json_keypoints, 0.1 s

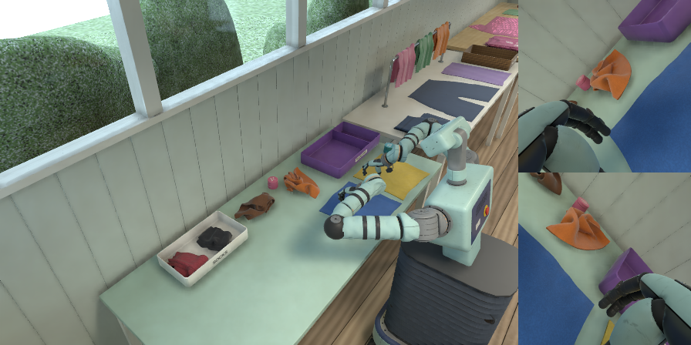R 472 -129 111, 7 0 -100, 100 2 7, 50, tips 13 8 105, 18 71 105, 3 71 105. L 459 104 105, 8 -1 -100, -100 2 -8, 51, tips 13 -7 105, 18 -71 105, 3 -72 105. Base. Camera -132 1334 1267, 55 -59 -59, -76 -65 -5
{"right": {"points": [463.6, -128.7, 230.9, 437.0, -129.7, 108.7, 507.1, -128.2, 113.6], "thumb": [12.6, 7.9, 104.6], "index": [17.9, 70.8, 105.4], "middle": [3.1, 70.8, 104.9]}, "left": {"points": [449.8, 104.2, 224.3, 423.9, 104.3, 101.8, 495.0, 102.7, 107.5], "thumb": [12.8, -7.4, 104.7], "index": [17.9, -71.0, 105.3], "middle": [3.3, -71.8, 105.3]}, "base": [0.0, 0.0, 0.000]}

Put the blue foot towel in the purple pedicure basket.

{"right": {"points": [447.5, -126.1, 210.0, 418.4, -126.5, 88.4, 488.5, -126.3, 91.9], "thumb": [12.7, 8.1, 104.5], "index": [17.8, 70.5, 105.4], "middle": [3.2, 70.3, 105.0]}, "left": {"points": [445.7, 95.8, 208.5, 416.3, 94.7, 86.8, 487.7, 95.1, 90.5], "thumb": [13.2, -7.1, 104.6], "index": [17.9, -70.8, 105.3], "middle": [3.3, -71.9, 105.3]}, "base": [0.0, -0.1, 0.000]}
